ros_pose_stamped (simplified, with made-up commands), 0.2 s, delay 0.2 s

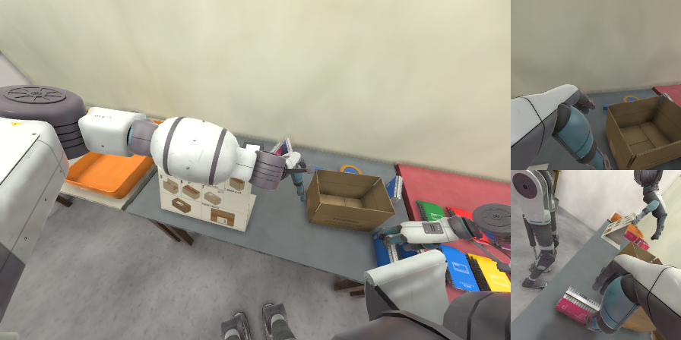R 161 -554 119, 0 0 -100, 49 87 0, 50, tips 21 23 153, 30 93 155, 6 93 154. L 427 -274 252, -19 -46 -87, -93 37 1, 119, tips 21 14 152, 30 -130 154, 6 -130 155. Base. Head -14 52. Camera 119 -19 769, 60 -15 -78, -25 -97 0
right_pose: {position: {x: 0.1607, y: -0.5535, z: 0.1186}, orientation: {x: -0.253, y: -0.967, z: 0.000, w: 0.001}}
right_gripper: {position: 0.0499}
right_thumb: {thumb_x: 0.0211, thumb_y: 0.0229, thumb_z: 0.1533}
right_index: {index_x: 0.0301, index_y: 0.0930, index_z: 0.1549}
right_middle: {middle_x: 0.0059, middle_y: 0.0935, middle_z: 0.1543}
left_pose: {position: {x: 0.4274, y: -0.2739, z: 0.2521}, orientation: {x: 0.542, y: -0.799, z: 0.141, w: 0.216}}
left_gripper: {position: 0.1190}
left_thumb: {thumb_x: 0.0211, thumb_y: 0.0137, thumb_z: 0.1519}
left_index: {index_x: 0.0302, index_y: -0.1295, index_z: 0.1536}
left_middle: {middle_x: 0.0058, middle_y: -0.1303, middle_z: 0.1550}
base: {forward: 0.0000, left: 0.0000, turn_left: 0.000}
head: {pan: -0.251, tilt: 0.902}

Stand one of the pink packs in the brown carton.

right_pose: {position: {x: 0.1602, y: -0.5547, z: 0.0867}, orientation: {x: -0.254, y: -0.967, z: 0.001, w: 0.000}}
right_gripper: {position: 0.0502}
right_thumb: {thumb_x: 0.0213, thumb_y: 0.0226, thumb_z: 0.1533}
right_index: {index_x: 0.0301, index_y: 0.0936, index_z: 0.1548}
right_middle: {middle_x: 0.0059, middle_y: 0.0935, middle_z: 0.1542}
left_pose: {position: {x: 0.4273, y: -0.2737, z: 0.2524}, orientation: {x: 0.542, y: -0.800, z: 0.141, w: 0.216}}
left_thumb: {thumb_x: 0.0212, thumb_y: 0.0143, thumb_z: 0.1514}
left_index: {index_x: 0.0301, index_y: -0.1297, index_z: 0.1539}
left_middle: {middle_x: 0.0059, middle_y: -0.1305, middle_z: 0.1549}
base: {forward: 0.0001, left: -0.0001, turn_left: 0.000}
head: {pan: -0.253, tilt: 0.902}
